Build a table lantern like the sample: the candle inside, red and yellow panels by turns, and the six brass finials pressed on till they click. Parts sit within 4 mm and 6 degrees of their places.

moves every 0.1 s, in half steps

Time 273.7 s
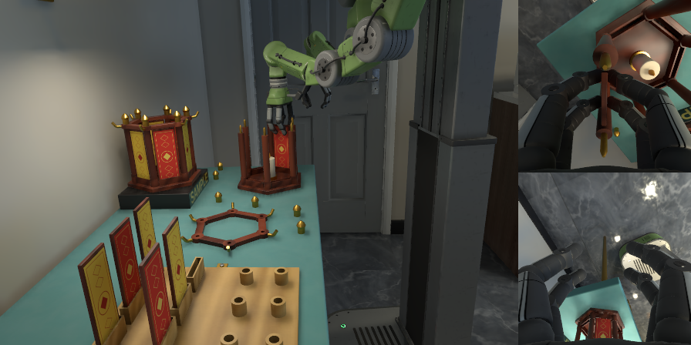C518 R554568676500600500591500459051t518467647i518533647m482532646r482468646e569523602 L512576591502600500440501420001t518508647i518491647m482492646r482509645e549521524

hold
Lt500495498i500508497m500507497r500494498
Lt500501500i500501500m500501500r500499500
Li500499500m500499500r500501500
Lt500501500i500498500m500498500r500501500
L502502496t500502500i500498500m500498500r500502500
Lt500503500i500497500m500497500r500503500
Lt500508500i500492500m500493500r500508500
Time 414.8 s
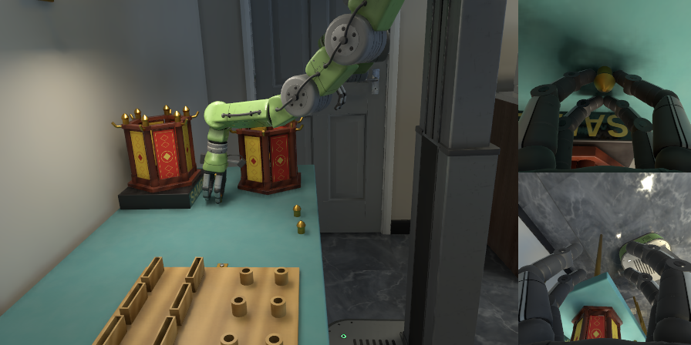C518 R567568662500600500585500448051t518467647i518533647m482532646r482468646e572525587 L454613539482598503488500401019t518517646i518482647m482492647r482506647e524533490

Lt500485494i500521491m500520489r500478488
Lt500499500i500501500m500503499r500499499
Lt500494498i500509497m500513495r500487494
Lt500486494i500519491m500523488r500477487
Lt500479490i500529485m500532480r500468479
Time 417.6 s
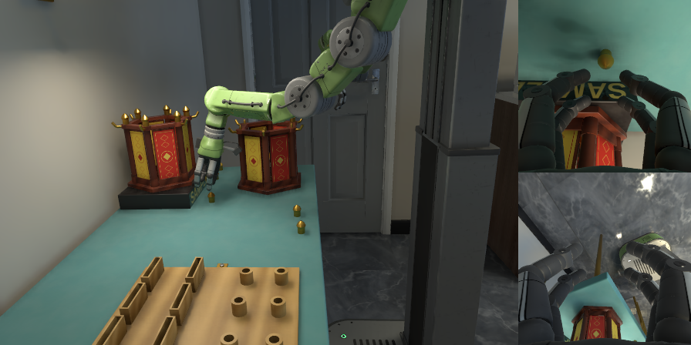C518 R567568662500600500585500448051t518467647i518533647m482532646r482468646e572525587 L449601540473596503488500401033t518525646i518475646m482475647r482525647e526534489

L500510498r500499500
L500520496
L502538496502500502500
L502548496
L502544496
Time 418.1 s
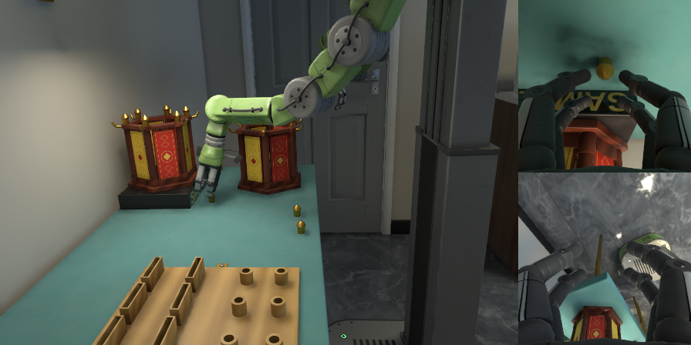C518 R567568662500600500585500448051t518467647i518533647m482532646r482468646e572525587 L449609539473596504488500401032t518524646i518476646m482476647r482524647e525534489

L500526498
L502514498
L502504498
hold
Lt500498500i500502500m500503500r500497500
Lt500495500i500504500m500505500r500495500
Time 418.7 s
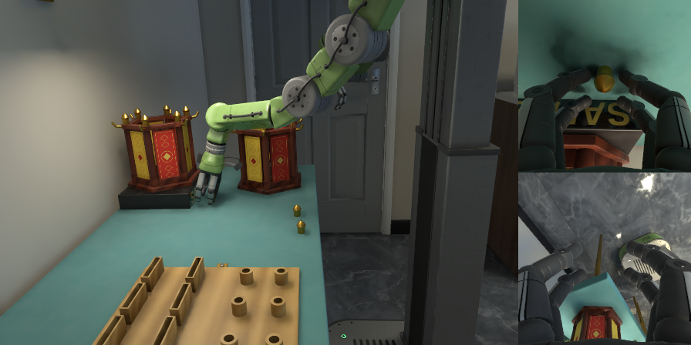C518 R567568662500600500585500448051t518467647i518533647m482532646r482468646e572525587 L449613539472596504488501401031t518523646i518476646m482476647r482524647e525534490

Li500504500m500505500r500495500
Lt500495500i500504500m500505500r500495500
Lt500495500i500504500m500505500r500495500
Lt500495500i500504500m500505500r500495500
Lt500495500i500504500m500505500r500495500
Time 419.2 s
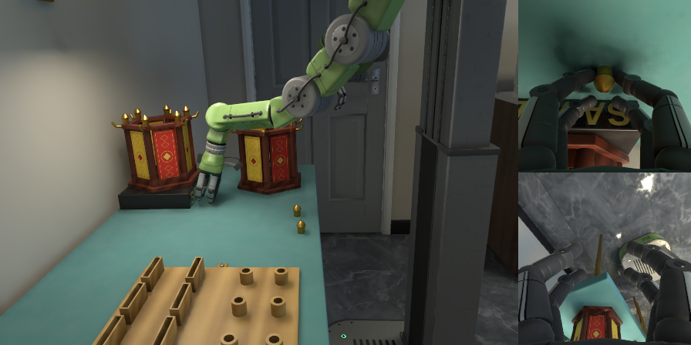C518 R567568662500600500585500448051t518467647i518533647m482532646r482468646e572525587 L449613539472596504488501401018t518516647i518482646m482483647r482516647e525534490

Lt501500500i500505500m500505500r500495500
Lt500501500i500499500m500505500r500495500
Lm500505500r500495500
Li500499500m500505500r500495500
Lm500505500r500495500
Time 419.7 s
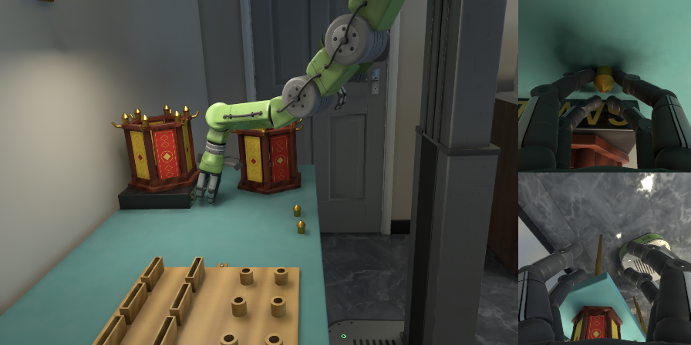C518 R567568662500600500585500448051t518467647i518533647m482532646r482468646e572525587 L449613539472596504488501401018t518516647i518482647m482490647r482509647e525534490

Lm500505500r500495500
Lt500494498i500509497m500507497r500493497
Lt500484494i500522491m500520489r500480489
Lt500476488i500533482m500531479r500469479
Lt500475487i500534481m500532478r500468478
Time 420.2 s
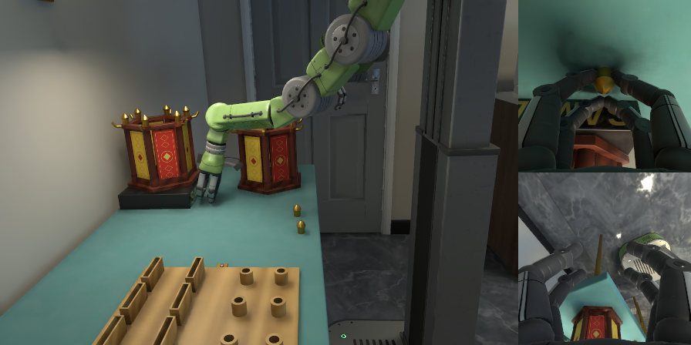C518 R567568662500600500585500448051t518467647i518533647m482532646r482468646e572525587 L449613539472596504488501401011t518513646i518486646m482495646r482505646e525534490

hold
Lt500487493i500520490m500529482r500471482
Lt500492496i500512495m500522488r500478488
Lt500503504i500496505m500501501r500499501
Lt500508503i500491504m500491501r500509501
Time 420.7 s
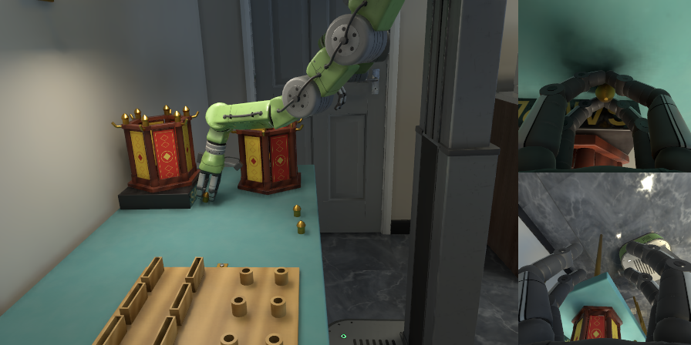C518 R567568662500600500585500448051t518467647i518533647m482532646r482468646e572525587 L449613539472596504488501401000t518506644i518494643m482494646r482505646e525534490

Lt500513502i500486503m500486500r500514500
Lt500515501i500484501m500483500r500517500
hold
Lt500506500
hold
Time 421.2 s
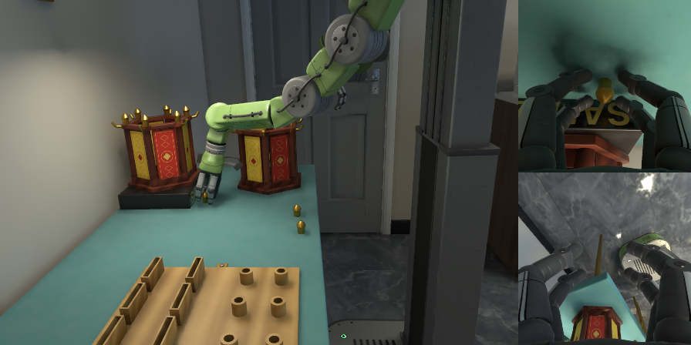C518 R567568662500600500585500448051t518467647i518533647m482532646r482468646e572525587 L449613539472596504488501401030t518523647i518477646m482477647r482523647e525534490

hold
hold
hold
L506498498500500494500
L512498495497500486500
L514500495497500480500
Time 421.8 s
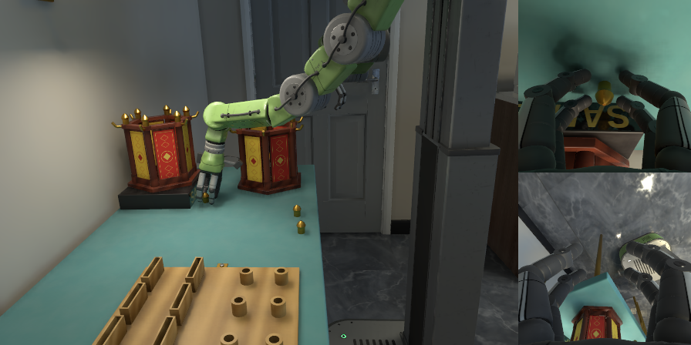C518 R567568662500600500585500448051t518467647i518533647m482532646r482468646e572525587 L450613539478598503488500401032t518524646i518476646m482476647r482524647e523532491

L516502495497500480500
L512502497499500484500
hold
L504498498
hold
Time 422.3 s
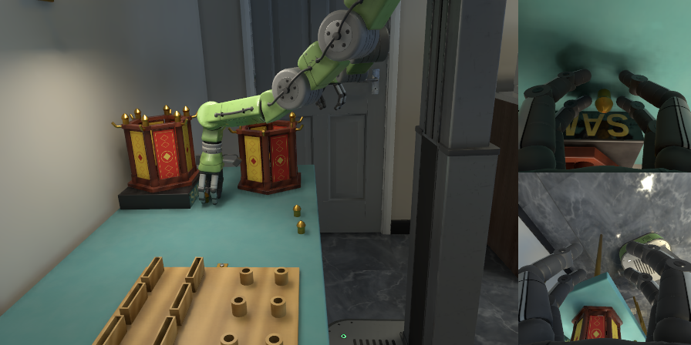C518 R567568662500600500585500448051t518467647i518533647m482532646r482468646e572525587 L452614539487599502488500401032t518524646i518476646m482476647r482524647e519529492

L504498498500500500500
hold
Lt500496500i500505500m500506500r500495500
hold
Lt500496500r500495500
Lt500496500i500505500m500506500r500494500
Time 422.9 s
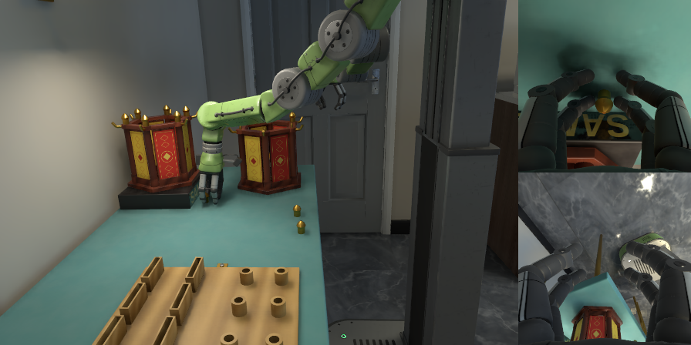C518 R567568662500600500585500448051t518467647i518533647m482532646r482468646e572525587 L452614539487599502488500401024t518520646i518481646m482481647r482519647e519529493

Lt500496500i500505500m500506500r500495500
Lt500496500m500506500r500494500
Lt500496500i500505500m500501499r500499499
Lt500496500i500505500m500500499
Lt500496500i500505500r500500499
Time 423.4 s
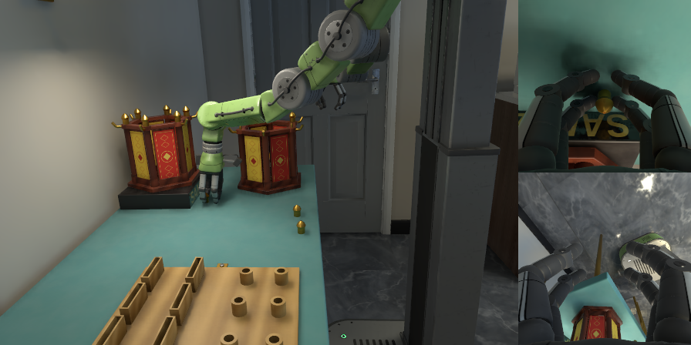C518 R567568662500600500585500448051t518467647i518533647m482532646r482468646e572525587 L452614539487599502488500401011t518514646i518487647m482483647r482517647e519529493

Lt500496500i500505500
Lt500496500i500505500
Lt500496500i500505500
Lt500496500i500505500
Lt500496500
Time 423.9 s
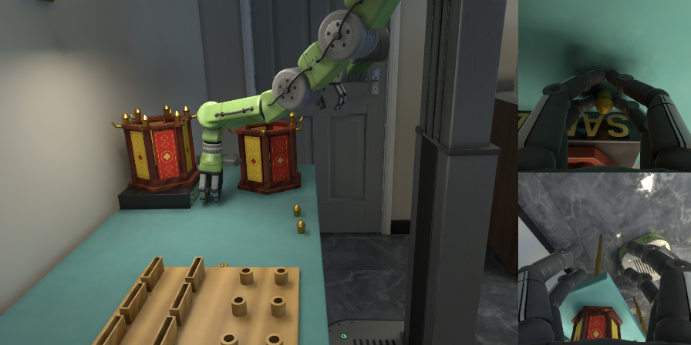C518 R567568662500600500585500448051t518467647i518533647m482532646r482468646e572525587 L452614539487599502488500401000t518508646i518494647m482483647r482517647e519529493

Lt500499500i500501500m500502500r500499500
Lt500497498i500506497m500507498r500493498
Lt500498498i500505497m500506498r500494498
Lt500497498i500506497m500506498r500493498
Li500505498m500506498r500494498
hold
hold
hold
hold
hold
hold
hold
hold
hold
Lt500497499
hold
hold
Li500504498
hold
hold
hold
hold
hold
Lt500498499
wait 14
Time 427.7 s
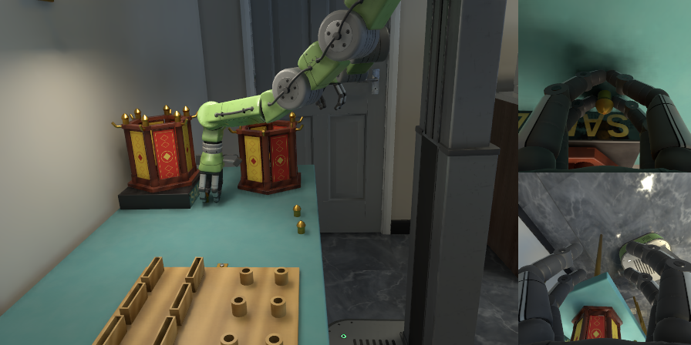C518 R567568662500600500585500448051t518467647i518533647m482532646r482468646e572525587 L452614539487599502488500401000t518508646i518495646m482485647r482516646e519529493

L502480498
L502462498
L502452498
L502454498
L502470498
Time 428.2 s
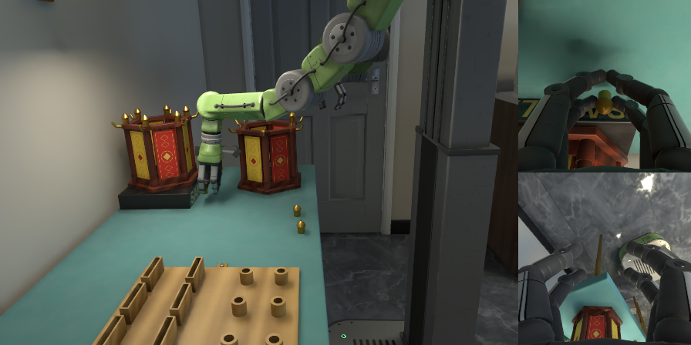C518 R567568662500600500585500448051t518467647i518533647m482532646r482468646e572525587 L452605539487599502488500401000t518508646i518495646m482485647r482516646e521530491

hold
hold
hold
Li500503498
L502494498
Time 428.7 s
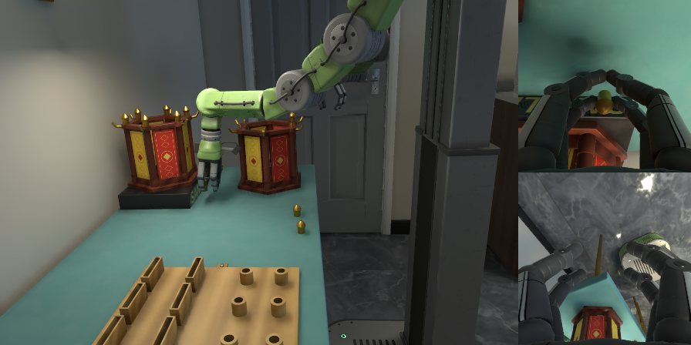C518 R567568662500600500585500448051t518467647i518533647m482532646r482468646e572525587 L452604539487599502488500401000t518508646i518495646m482485647r482516646e521530491

L504482498500502500500
L508466497500506500500
L526444494500520500500i500504499
L544426493500534502500
L562412495500550502500
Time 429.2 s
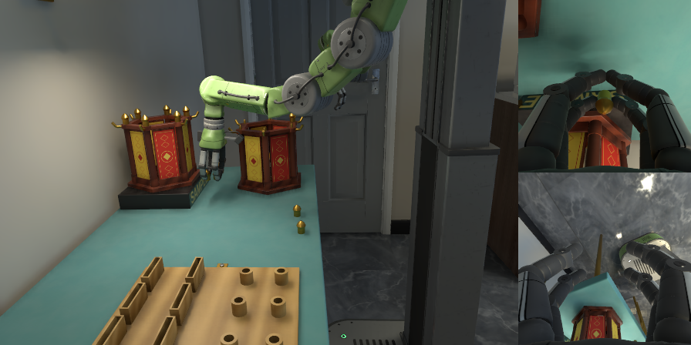C518 R567568662500600500585500448051t518467647i518533647m482532646r482468646e572525587 L457594538487599504475500403000t518508646i518495646m482485647r482516646e526533488

L570406503500558502500
L569400517500558500500
L564396529500556500500
L559396544500554498500
L560404556500554498500
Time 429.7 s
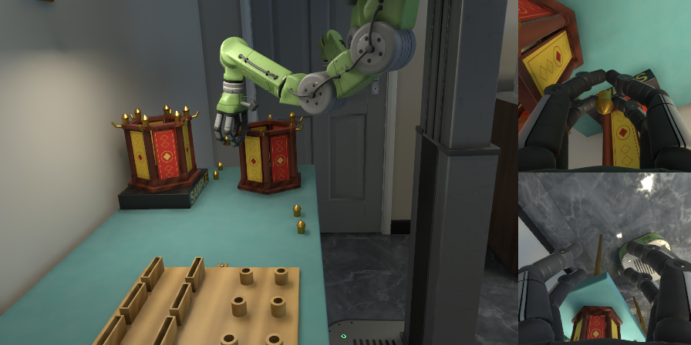C518 R567568662500600500585500448051t518467647i518533647m482532646r482468646e572525588 L473568544489599510432500427000t518508646i518495646m482485647r482516646e534531487

L561422572500554498500
L566440583498556498500
L565462595498556498500
L562478606498556498500
L556488610500556498500
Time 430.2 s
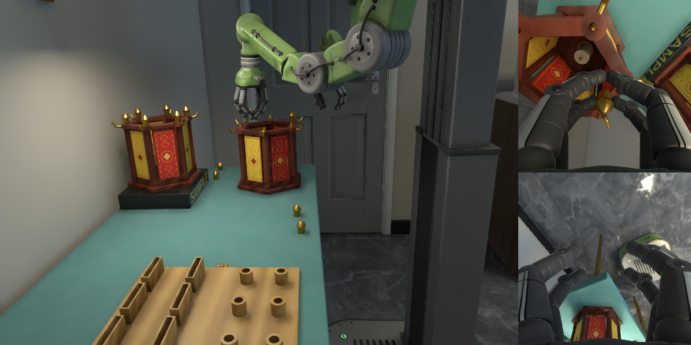C518 R567568662500600500585500448051t518467647i518533647m482532646r482468646e572526587 L489555567496599512405500468000t518508646i518495646m482485647r482516646e534520500

L552488610500554498500
L550484603500548500500
L544484587500542500500
L532502560502530500500
L521520537502518500500
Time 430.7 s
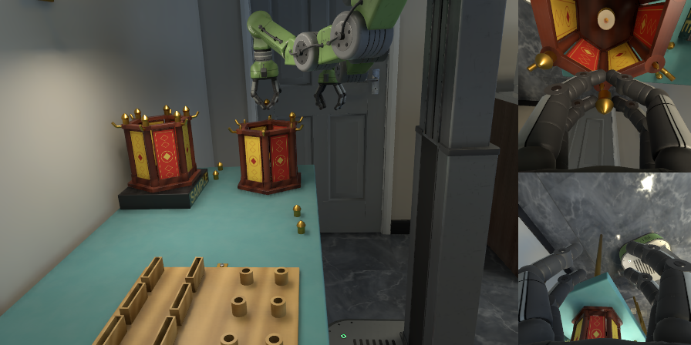C518 R567568662500600500585500448051t518467647i518533647m482532646r482468646e572526587 L501553592502599511400501508000t518508646i518495646m482485647r482516646e534509517

L509522513502508500500
L502512502
hold
hold
hold
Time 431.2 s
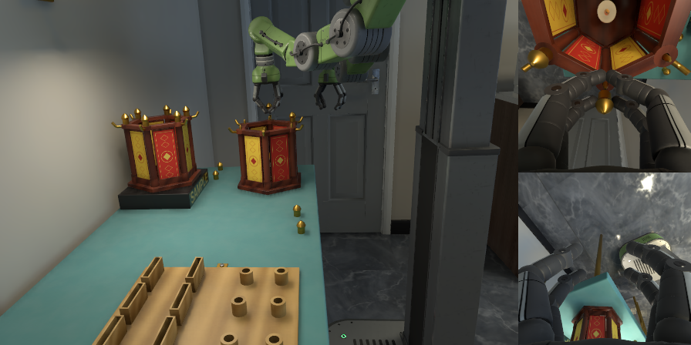C518 R567568662500600500585500448051t518467647i518533647m482532646r482468646e572525587 L502556594502599511401501511000t518508646i518495646m482485647r482516646e534509518

L502504498
L502510498
L502514496
L500512496
L502514496
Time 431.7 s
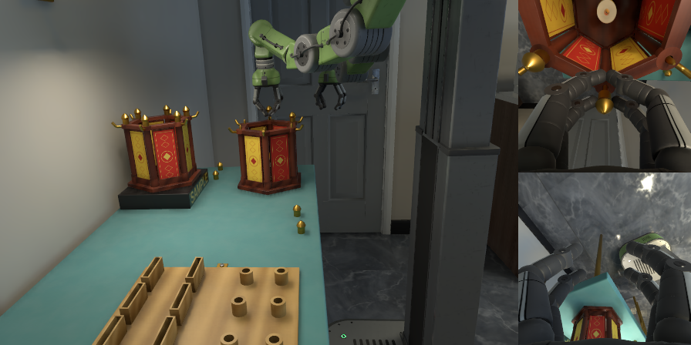C518 R567568662500600500585500448051t518467647i518533647m482532646r482468646e572525587 L502559594502599511401501511000t518508646i518495646m482485647r482516646e534511518

L502512498
L502516498
L502516498
hold
hold
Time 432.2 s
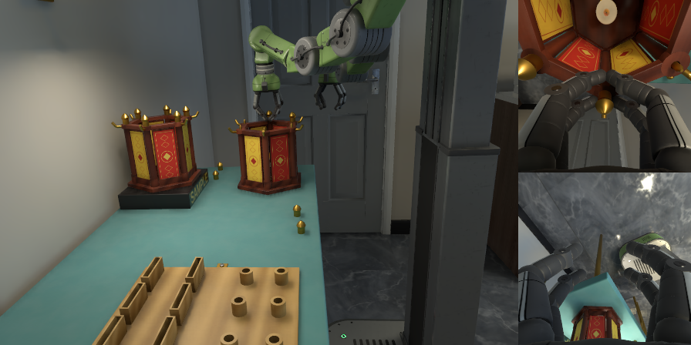C518 R567568662500600500585500448051t518467647i518533647m482532646r482468646e572525587 L502563594502599511401501511000t518508646i518495646m482485646r482516646e534512518

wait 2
Lt500499499i500503498
Lt500503500i500498499m500502499r500498499
Lt500511501i500488501m500497500r500503500
Lt500515500i500482501m500493500r500507500
Lt500513500i500483501m500492500r500507500
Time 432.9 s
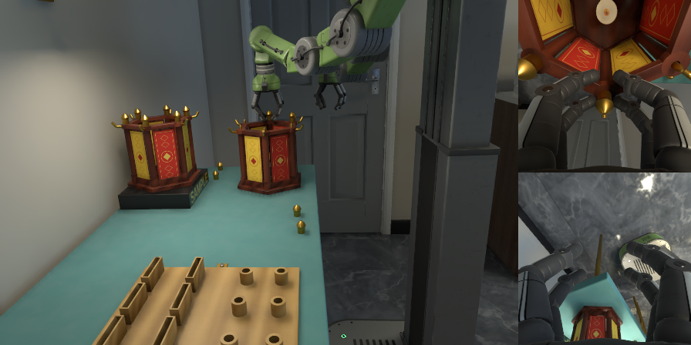C518 R567568662500600500585500448051t518467647i518533647m482532646r482468646e572525587 L502563594502599512401501511021t518520646i518483647m482481646r482520646e535512518

Lt500507500i500490500m500494500
Lm500497500r500502500
hold
hold
L502486496t500499500i500501500
L502472496
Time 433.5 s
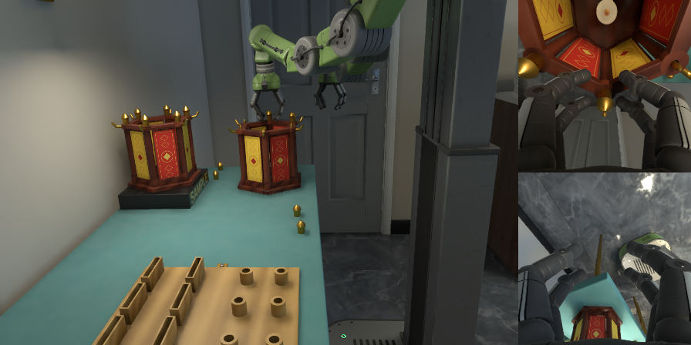C518 R567568662500600500585500448051t518467647i518533647m482532646r482468646e572525587 L502561594502599512401501511031t518524646i518477647m482477646r482523646e534512518

L502462498
L502464498
L502476498
hold
hold
Lt500498500i500503500m500503500r500498500
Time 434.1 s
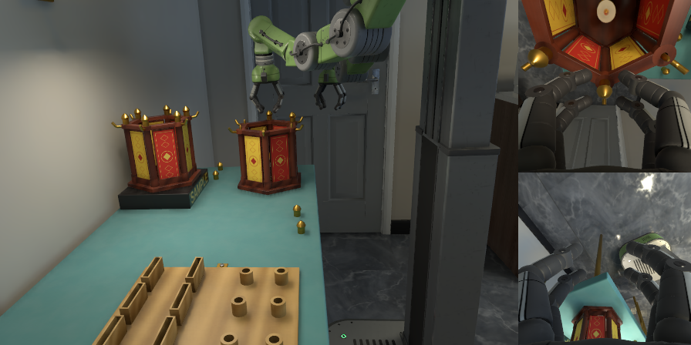C518 R567568662500600500585500448051t518467647i518533647m482532646r482468646e572525587 L501556594502599512401501511030t518523646i518477647m482477646r482523646e534509518

Lt500495500i500505500m500505500r500496500
Lr500496500
Lt500495500i500505500m500505500r500496500
Lt500495500i500505500m500505500r500496500
Lt500495500i500505500m500505500r500496500
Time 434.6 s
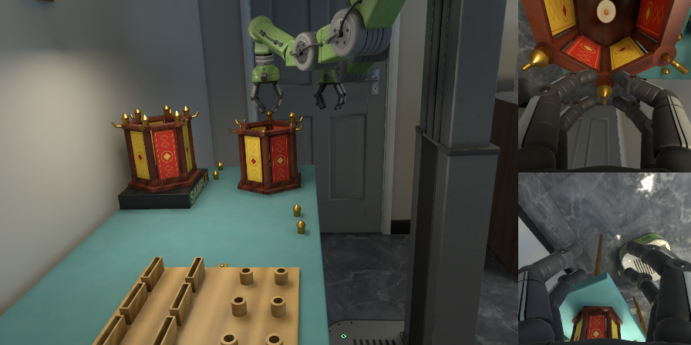C518 R567568662500600500585500448051t518467647i518533647m482532646r482468646e572525587 L502556594502599512401501511015t518516646i518484647m482484647r482518646e534509518

Lt500495500i500505500m500505500r500496500
Lt500495500i500505500m500505500r500496500
Lt500495500i500505500m500505500r500496500
Lt500495500i500505500m500505500r500496500
Lt500495500i500505500m500505500r500496500
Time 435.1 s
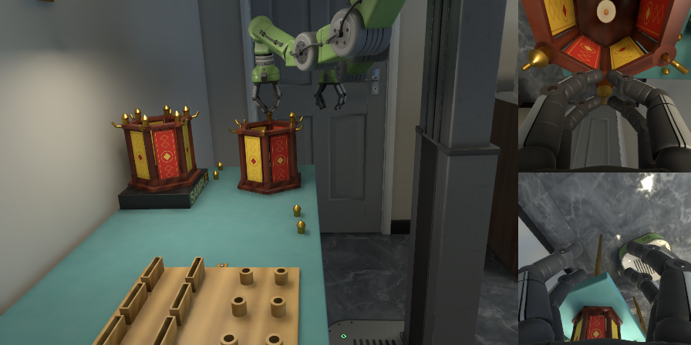C518 R567568662500600500585500448051t518467647i518533647m482532646r482468646e572525587 L502556594502599512401501511001t518508646i518491647m482490647r482512646e534509518

Lt500495500i500505500m500505500r500496500
L502500496i500504500m500505500r500496500
L502506498r500495500
L502512498r500495500
L502518498t500497499i500505498m500503499r500498499
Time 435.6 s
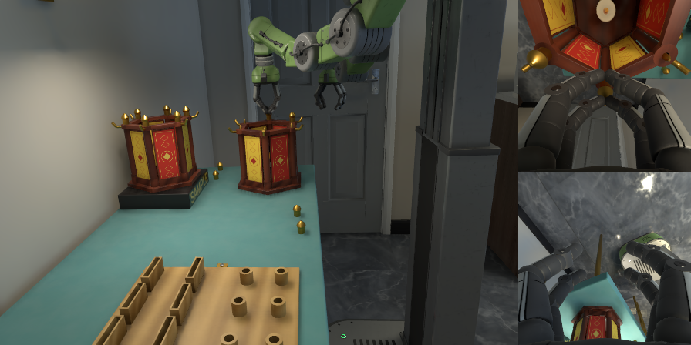C518 R567568662500600500585500448051t518467647i518533647m482532646r482468646e572525587 L501556594502599512401501511000t518506647i518493648m482494647r482508647e534509518

L504526496t500495497i500508496m500506497r500495497
L504532496t500495498
L504536496i500507497
hold
Lr500494499
L501522492t500496498
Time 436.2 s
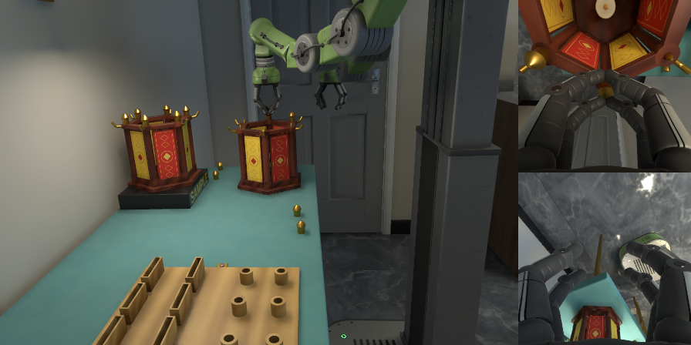C518 R568568662500600500585501448051t518467647i518533647m482532646r482468646e572526588 L502557595501599514401500511000t518506647i518493647m482494645r482510645e534510518

L501512492
L501500492i500506497
L502492494t500497498
L502492494t500502499i500500498m500500499r500499499
L502492496t500512500i500490500m500490501r500508501
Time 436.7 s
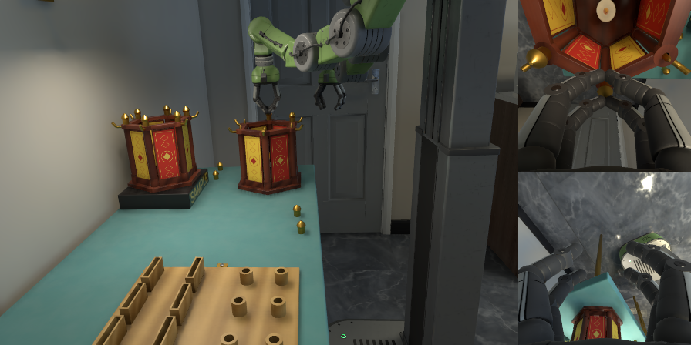C518 R567568662500600500585500448051t518467647i518533647m482532646r482468646e572526587 L501556594502599512401501511000t518506647i518493647m482495646r482508646e534510518

Lt500517500i500483500m500483501r500514501
Lt500515500i500484501m500484501r500514501
Lr500509500
hold
hold
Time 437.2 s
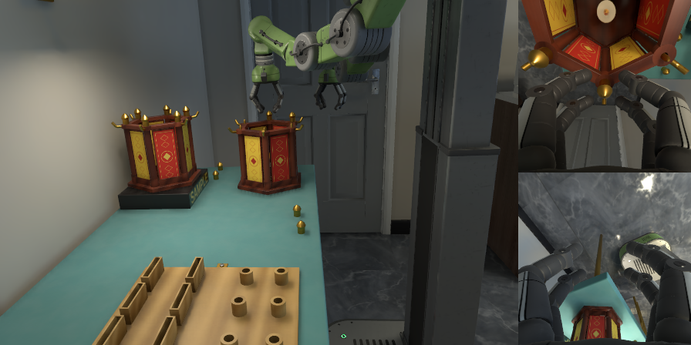C518 R567568662500600500585500448051t518467647i518533647m482532646r482468646e572525587 L501556594502599512401501511031t518524646i518477647m482478647r482522647e534509518

L502502496t500499500i500500499
L502512496
L502526496
L502532498
L504532498
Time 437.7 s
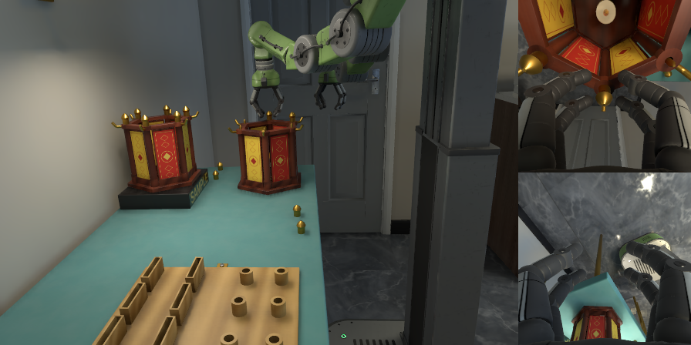C518 R567568662500600500585500448051t518467647i518533647m482532646r482468646e572525587 L501560593502599511401501511030t518523646i518477646m482477647r482523647e534511518

L502518498
hold
L502498498
Lt500498501i500502501m500504500r500497500
Lt500492501i500507501m500506500r500495500
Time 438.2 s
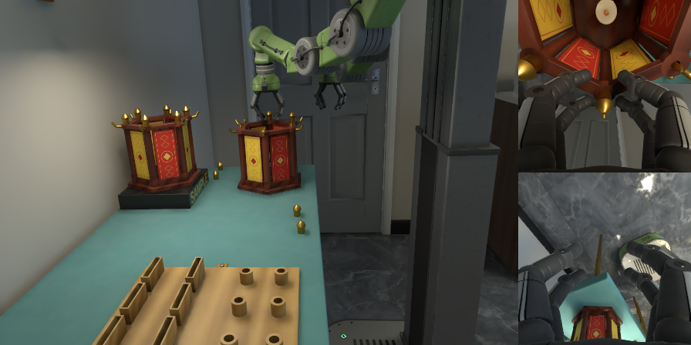C518 R567568662500600500585500448051t518467647i518533647m482532646r482468646e572525587 L502563594502599512401501511028t518522647i518477647m482479647r482522647e534512518

Lt500495500i500510500r500495500
Lt500494500i500506500m500506500r500495500
Lt500496500i500505500m500505500r500495500
Lt500498499i500502499m500502499r500498499
Lt500492496i500513495m500513495r500488495
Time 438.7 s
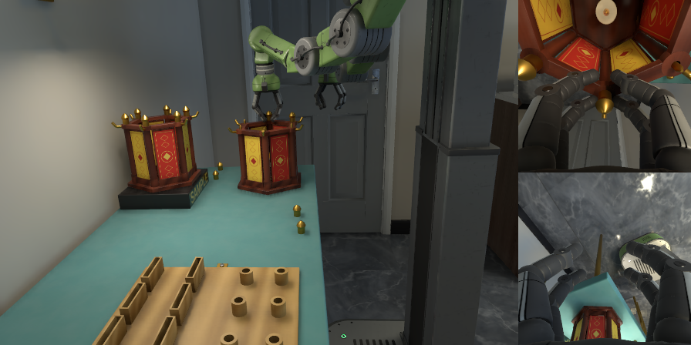C518 R567568662500600500585500448051t518467647i518533647m482532646r482468646e572525587 L502563594502599512401501511012t518514647i518486646m482484647r482517647e534512518

Lt500499500i500501500m500503500r500496500
Lm500503500r500496500
L502494498t500503502r500495500
L502494496m500504499
L502492498r500494499
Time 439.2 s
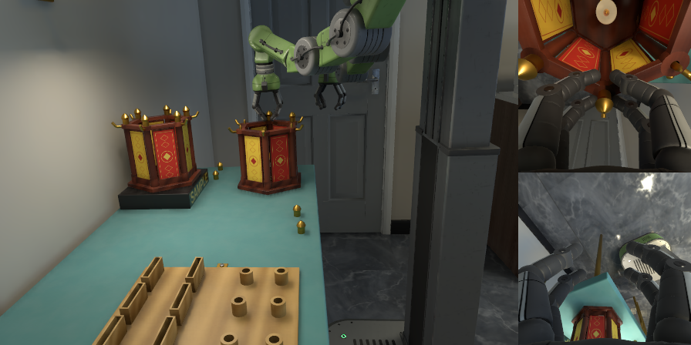C518 R567568662500600500585500448051t518467647i518533647m482532646r482468646e572525587 L502563594502599511401501511010t518513647i518487647m482484648r482516648e534512518

L502492498m500505498
Lm500506498r500493498
Lm500507497
hold
Lm500508497r500493497
Lm500508497r500492497
L502500496m500509497
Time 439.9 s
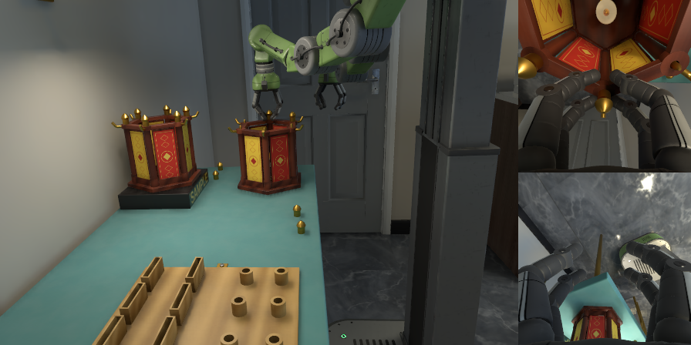C518 R567568662500600500585500448051t518467647i518533647m482532646r482468646e572525587 L502562594502599511401501511010t518513647i518487647m482484648r482515648e534512518

L502504498t500503500i500497500m500507497r500495497
L502504498t500508500i500492500m500500497r500501497
Lt500510500i500489500m500496497r500505497
Lt500508500m500494497r500506498
Lm500494498r500506499
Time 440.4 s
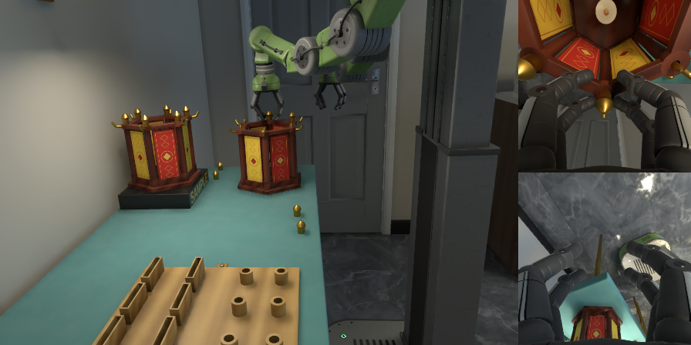C518 R567568662500600500585500448051t518467647i518533647m482532646r482468646e572525587 L501563594502599512401501511029t518522647i518478647m482481645r482519645e534512518

Li500498500m500495501r500505501
Lr500503502
Lm500498503
Lr500501501
Lm500500501
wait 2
L502496496
L502482496
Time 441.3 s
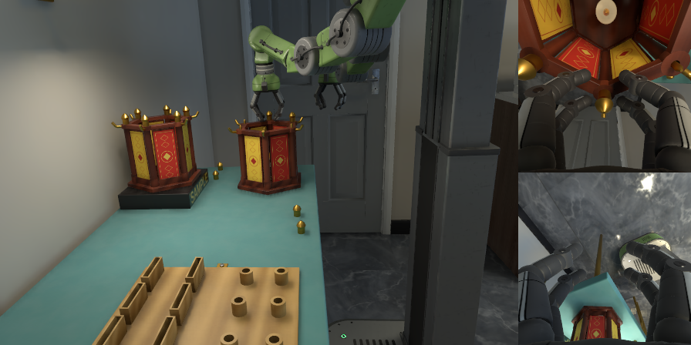C518 R567568662500600500585500448051t518467647i518533647m482532646r482468646e572525587 L501563594502599512401501511032t518524647i518476647m482476647r482524647e534512518

L502466496
L501450490500498500500
L498446478500496500500
L490460447498488500500
L484484415498480500500
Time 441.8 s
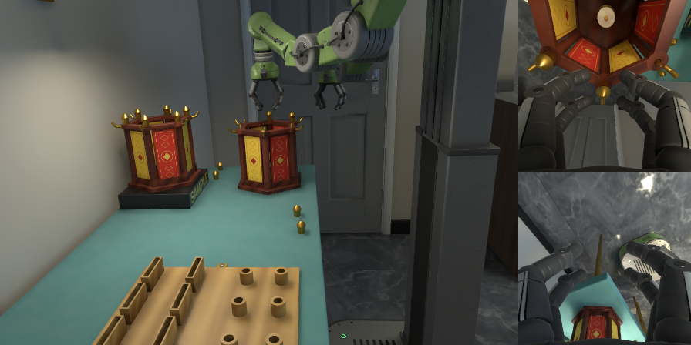C518 R567568662500600500585500448051t518467647i518533647m482532646r482468646e572525587 L500552589501599512400501507032t518524647i518476647m482476647r482524647e534511515

L476504389496474500500
L473512378496470500500
L471510372494470498500
L471506372494470498500
L471504372494468498500
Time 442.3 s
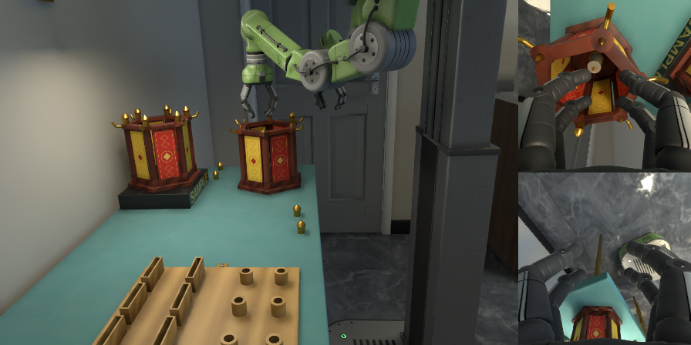C518 R567568662500600500585500448051t518467647i518533647m482532646r482468646e572525587 L493553559499600510402501482032t518524647i518476647m482476647r482524647e536520495

L471506372494468498500
L475516372494468498500
L479528373494468498500
L483538373496468498500
L485544375496468498500
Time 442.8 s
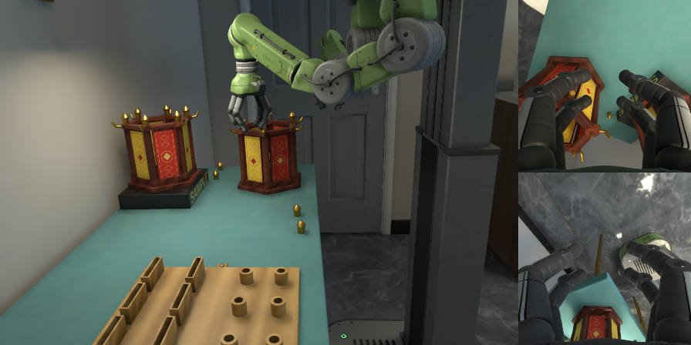C518 R567568662500600500585500448051t518467647i518533647m482532646r482468646e572525588 L487558527498600507411501455032t518524647i518476647m482476647r482524647e542526477

L485548375496468498500
L487548375494468498500
L487546375494468498500
L487544377496468498500
L487544375496468498500
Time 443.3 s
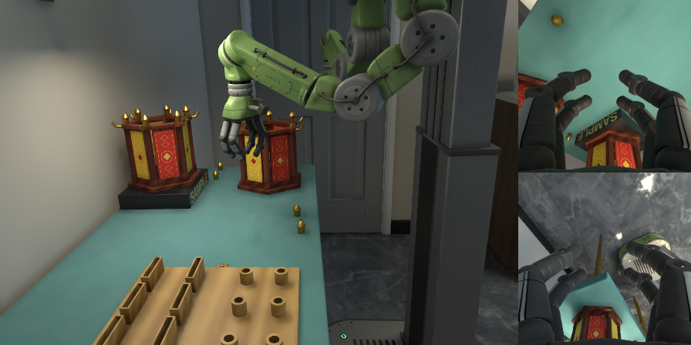C518 R567568662500600500585500448051t518467647i518533647m482532646r482468646e572525588 L483570495498600504427501432032t518524647i518476647m482476647r482524647e550534464

L487544373496468498500
L487542373496468500500
L487542373496468500500
L489540374496468498500
L489538374498468498500
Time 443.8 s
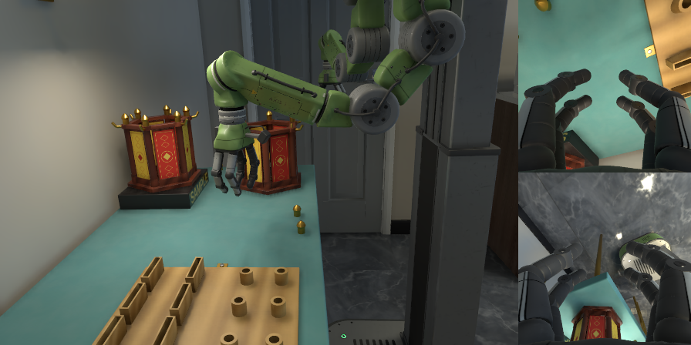C518 R567568662500600500585500448051t518467647i518533647m482532646r482468646e572525588 L479580463499600502449501414032t518524647i518476647m482476647r482524647e554539459

L489536378498470498500
L490532390498472498500
L492524418496480500500
L496516446496486500500
L498508474
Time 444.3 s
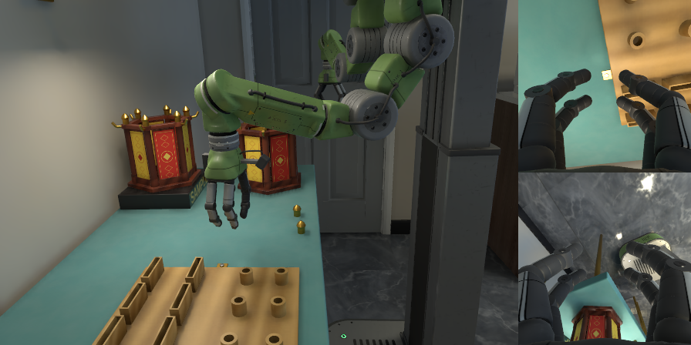C518 R567568662500600500585500448051t518467647i518533647m482532646r482468646e572525588 L477587440500600501468500405032t518524647i518476647m482476647r482524647e551541455

hold
L502500498
L502500498500500500500
L502500498
B499496502
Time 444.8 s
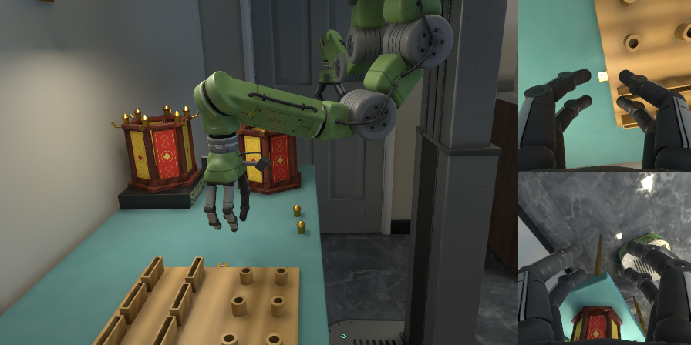C518 R567568662500600500585500448051t518467647i518533647m482532646r482468646e572525588 L477588439500600500469500405032t518524647i518476647m482476647r482524647e550541455

B497489505
B495480508
B493471511
B492463515
B490456518
